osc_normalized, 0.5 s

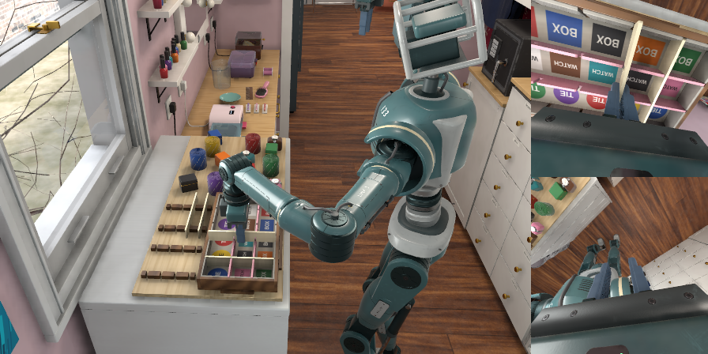R 289 -250 426, 1 0 -100, -1 -100 0, 30. L 359 426 61, -3 -1 -100, -42 91 0, 3. Base. Camera -104 1172 843, 39 -73 -56, -89 -47 0

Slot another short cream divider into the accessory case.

[0.000, 0.000, 0.000, 0.000, 0.000, 0.000, 0.45, -0.009, -0.006, -0.041, 0.000, 0.000, 0.000, 1.00, 0.000, 0.000, 0.000]
